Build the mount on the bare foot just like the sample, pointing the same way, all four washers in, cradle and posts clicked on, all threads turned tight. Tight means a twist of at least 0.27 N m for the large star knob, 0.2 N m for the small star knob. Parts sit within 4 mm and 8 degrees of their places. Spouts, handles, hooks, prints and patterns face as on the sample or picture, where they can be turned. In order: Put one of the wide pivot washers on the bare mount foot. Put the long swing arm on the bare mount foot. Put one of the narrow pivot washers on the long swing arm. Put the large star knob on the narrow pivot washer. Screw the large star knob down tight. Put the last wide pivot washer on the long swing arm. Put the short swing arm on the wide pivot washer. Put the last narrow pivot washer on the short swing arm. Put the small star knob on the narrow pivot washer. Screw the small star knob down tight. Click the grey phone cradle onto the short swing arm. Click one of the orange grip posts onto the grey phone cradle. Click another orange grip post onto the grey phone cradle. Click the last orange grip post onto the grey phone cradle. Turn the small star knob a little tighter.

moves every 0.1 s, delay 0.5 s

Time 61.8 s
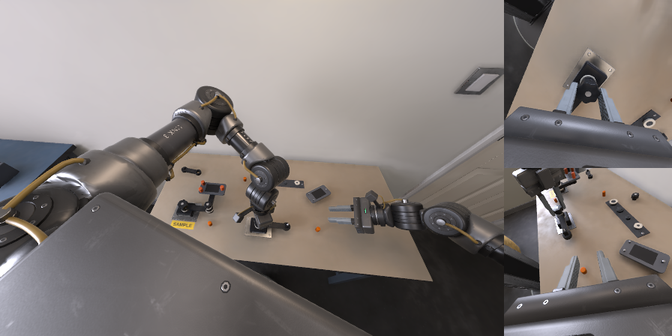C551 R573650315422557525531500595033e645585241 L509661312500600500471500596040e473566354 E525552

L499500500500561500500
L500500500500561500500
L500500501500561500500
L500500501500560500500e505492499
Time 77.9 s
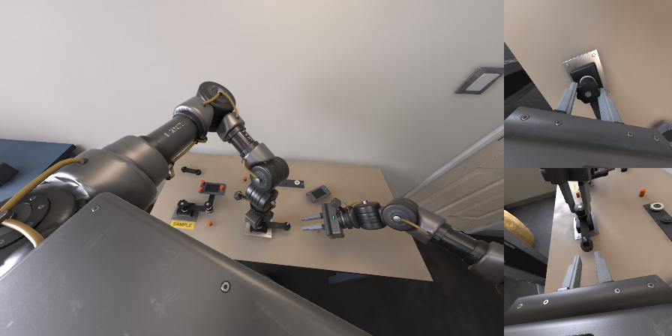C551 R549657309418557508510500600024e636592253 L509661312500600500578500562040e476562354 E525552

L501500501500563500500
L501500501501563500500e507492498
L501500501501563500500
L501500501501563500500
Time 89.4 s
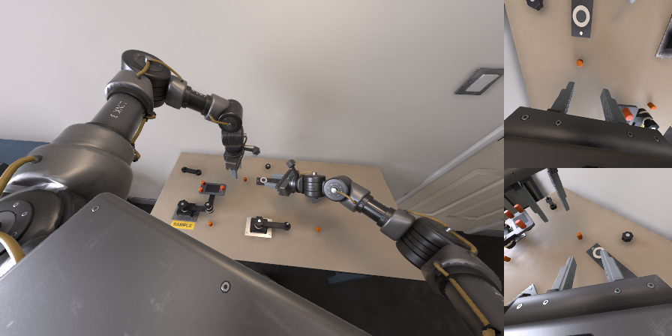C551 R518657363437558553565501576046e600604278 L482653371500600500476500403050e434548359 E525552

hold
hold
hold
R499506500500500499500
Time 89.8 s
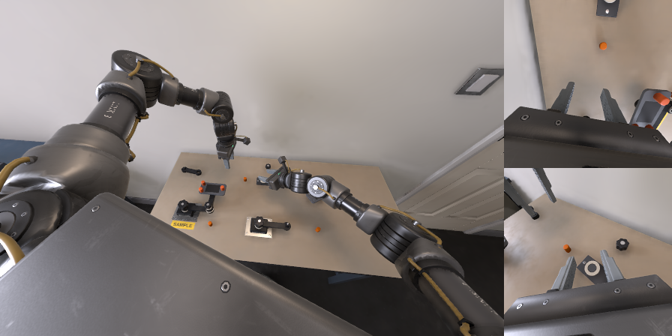C551 R515663370443557559572500570046e591607280 L475653381500600500476500403050e430548358 E525552

R499512501
R499516501
R500517501
R500515499
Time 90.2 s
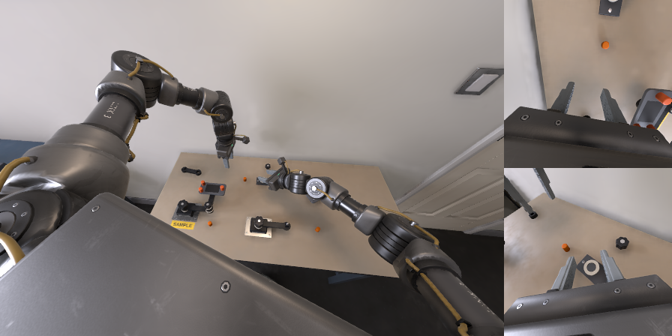C551 R515663370443557559572500570046e591607280 L475653381500600500477500403050e430548358 E525552

R500512499
hold
hold
R500500500
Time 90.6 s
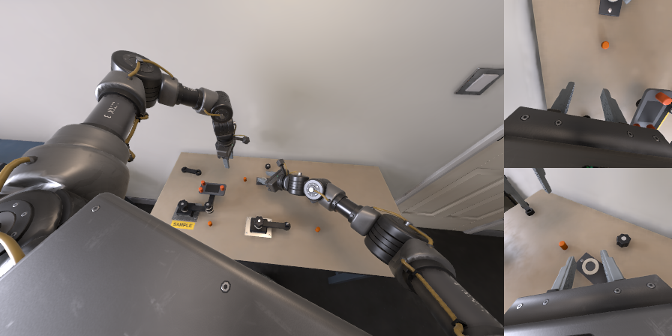C551 R515668371443558559572500570046e588608280 L475653381500600500477500403050e430548358 E525552

R500500500499501500482
hold
R500499500500500500500
hold
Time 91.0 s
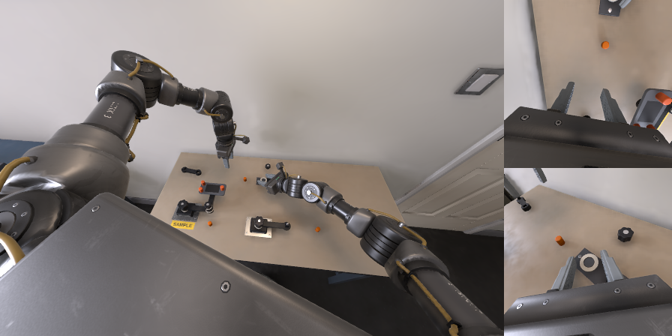C551 R515671370443558559572499570046e587609280 L475653381500600500477500403050e430548358 E525552

hold
hold
R500500500500500500493
R500500500500500500504
hold
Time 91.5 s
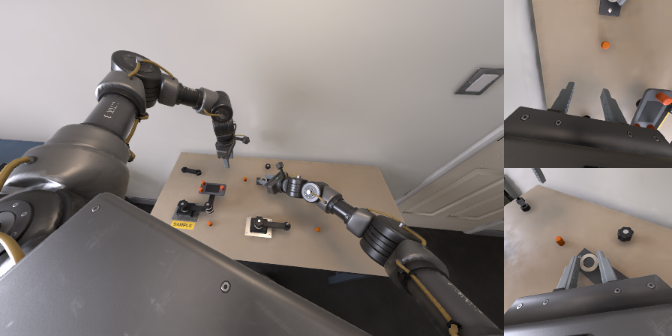C551 R514671370443558559572500569033e586609280 L475653381500600500477500403050e430548358 E525552

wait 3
R500493499
R500486498
R503482492
R506485482
R511487469
R514488458
R516487451
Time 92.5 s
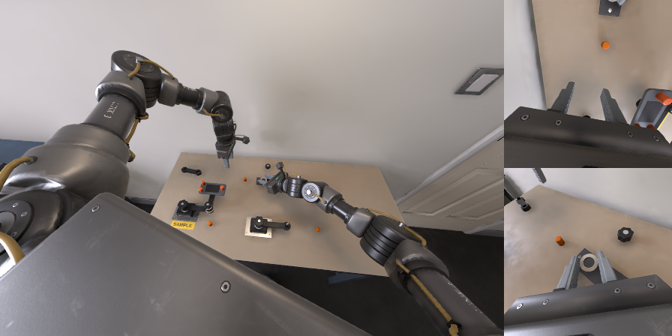C551 R514670370443558559572500569033e588608280 L475653381500600500477500403050e430548358 E525552

R517486447
R517486446
R517486447
R517486447
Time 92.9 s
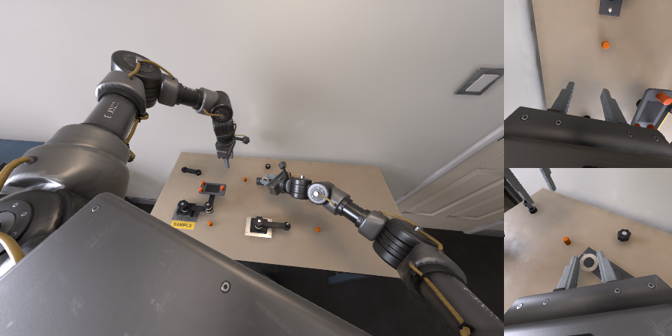C551 R517664362444558559572499569033e599609274 L475653381500600500477500403050e430548358 E525552

R517487447
R517487447
R516487450
R514490457
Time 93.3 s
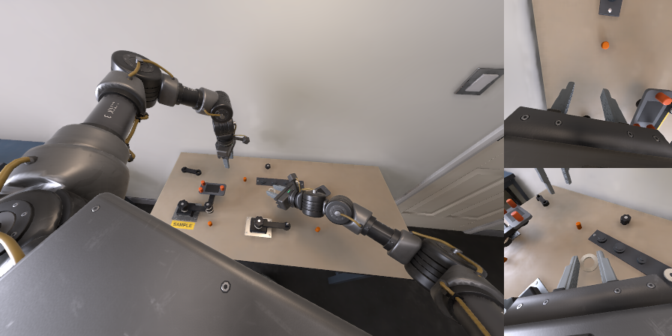C551 R523659345444558559572499569033e611611264 L475653381500600500477500403050e430548358 E525552

R511495467
R506503480
R503509491
R501509497
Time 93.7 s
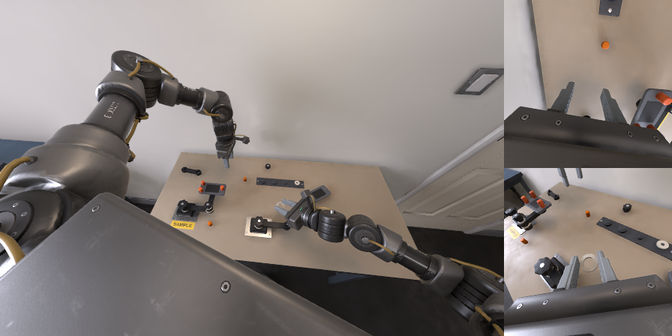C551 R530653323444558559572500569033e626610247 L475653381500600500477500403050e430548358 E525552

R500505500
hold
hold
hold
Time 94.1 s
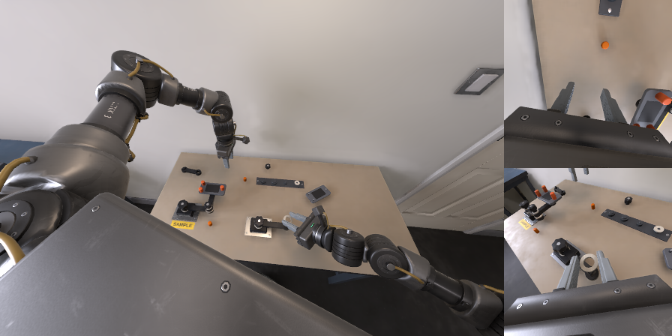C551 R534652312443558559572500569033e630610240 L475653381500600500477500403050e430548359 E525552

R500501500
R500503500
R500505499
R500506499
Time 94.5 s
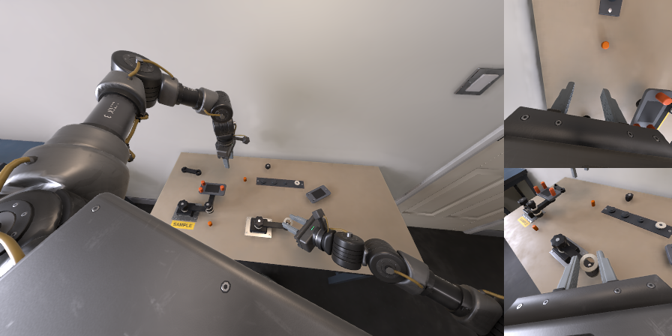C551 R534654311443558559572500570033e630611238 L475653381500600500477500403050e430548358 E525552

R500506499
R500506500
R500506500
R500506500
R500506500
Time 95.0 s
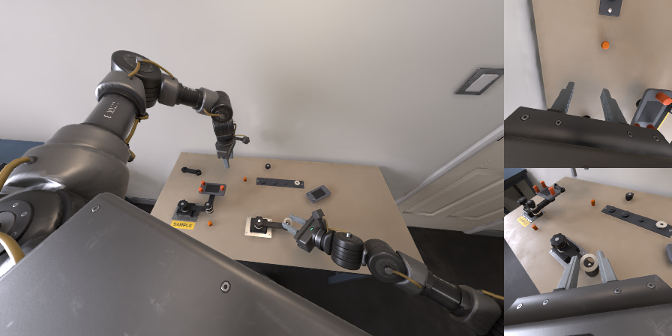C551 R534655311443558559572500570033e630611237 L475653381500600500477500403050e430548358 E525552

R500506500
R500506500
R500506499
R500506499
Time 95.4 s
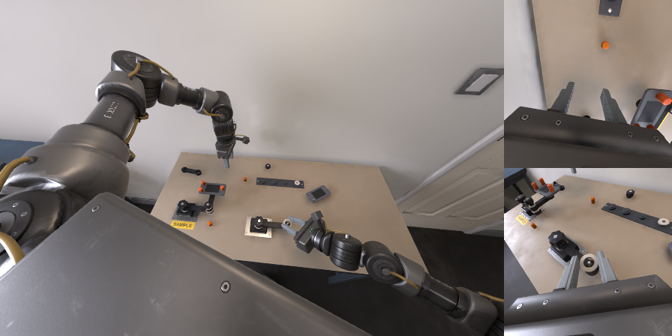C551 R534658311443558559572500570033e629613236 L475653381500600500477500403050e430548358 E525552

R500506500
R500505500
hold
hold
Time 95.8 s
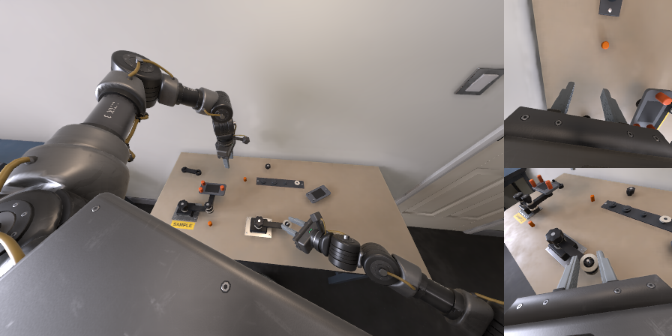C551 R534660311443558559572500570033e629613236 L475653381500600500477500403050e430548358 E525552

hold
R500500500500500500510
hold
hold
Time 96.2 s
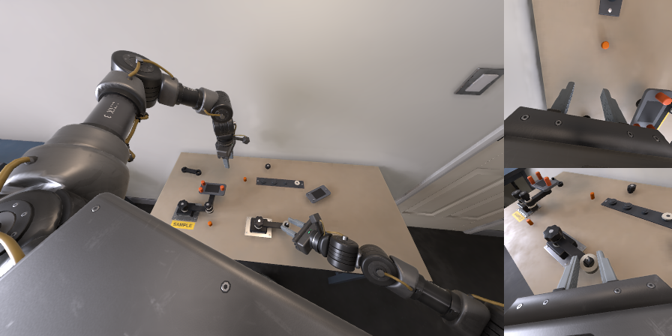C551 R534662311443558559572500570033e628614235 L475653381500600500477500403050e430548358 E525552

hold
hold
hold
R500491500 L492501500500500500489
R502482501 L482503501
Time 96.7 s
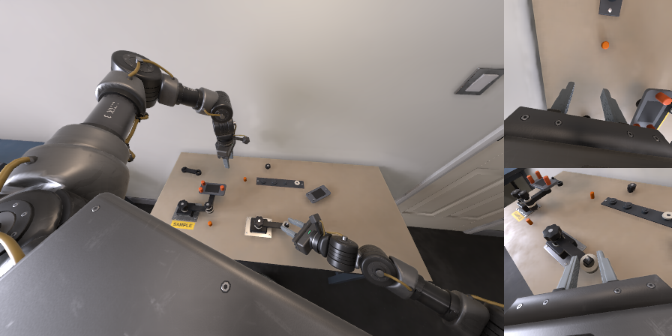C551 R534662311443558559572500570040e628615235 L475653381500600500477500403050e430548358 E525552

R507472505500502500500 L467506502
R514469509500503500500 L457509503500501500500e463512492
R527475517500505500500 L449511503e457514487
R538485523500506500500 L446511503
R547494527500508500500 L444511503
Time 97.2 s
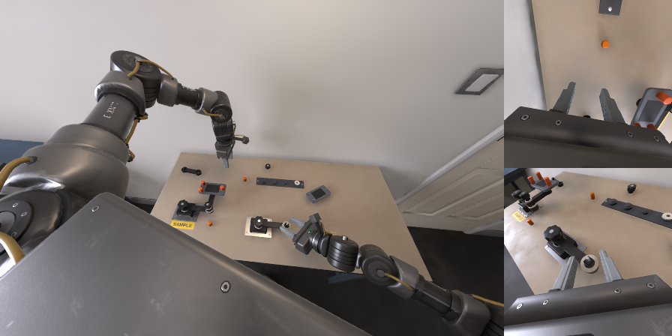C551 R534660311443558559572500570043e628614235 L473653381500600500477500403040e429548358 E525552

R551498527500508500500 L445511503
R553501526500509500500 L445511503e463511482
R554500525500509500500 L445511503
R550501522500509500500 L451511503
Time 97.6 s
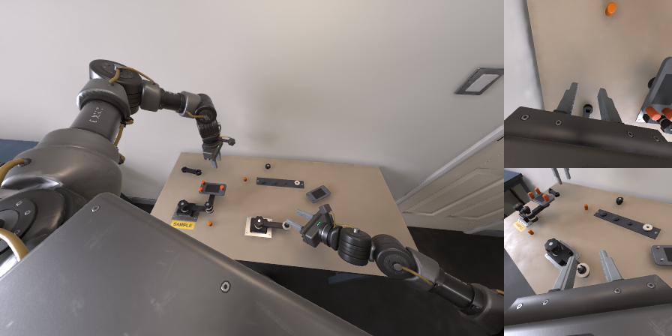C551 R544650316447558562576500565043e635606237 L454657383500600500476500403039e413552354 E525552

R547500520500508500500 L460511502500501500500
R536501515500506500500 L477512501
R526501510500505500500 L489514501
R514501505 L497510501
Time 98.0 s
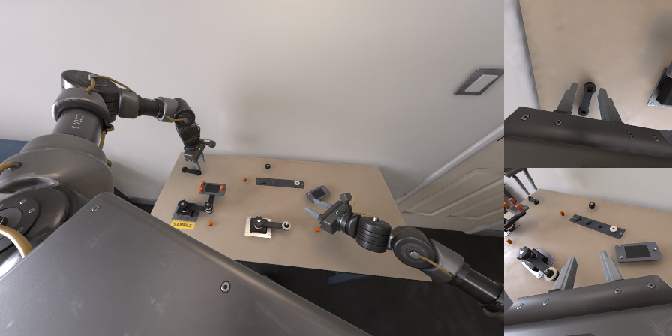C551 R560650326453558567582500557043e638601236 L436661384500600500476500403039e402554350 E525552

hold
hold
L500500499
hold
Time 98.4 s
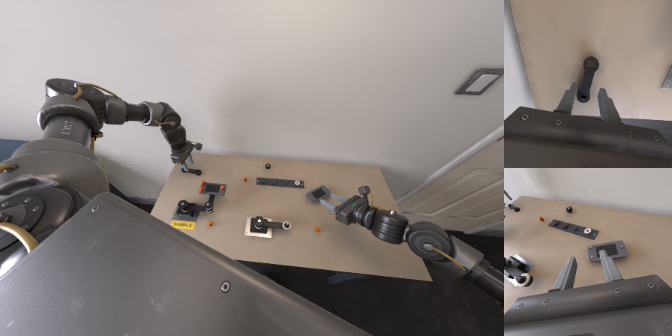C551 R578650333460558571587500549043e642597233 L422666385500600500475500403039e395558345 E525552

hold
L502505500500499500500
L503511501
L502516501
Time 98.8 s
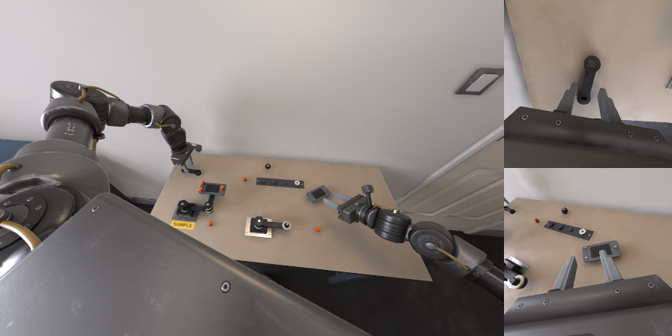C551 R579650333461558572588500548043e642597233 L422667385500600500475500403039e395558345 E525552

L501516501
L500515500
L500511500
L500506499
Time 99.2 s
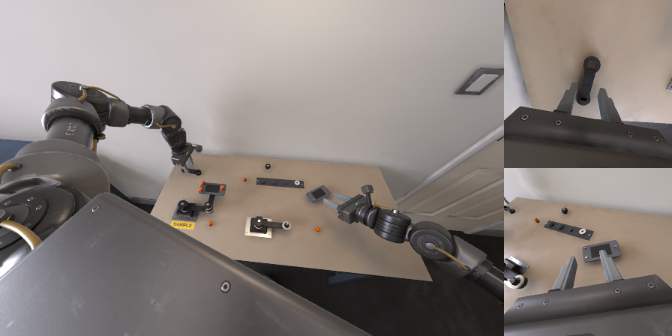C551 R579650333461558572588500548043e642597233 L422669385500600500476500403039e396559346 E525552

hold
hold
L500500500
L500500500500500500473
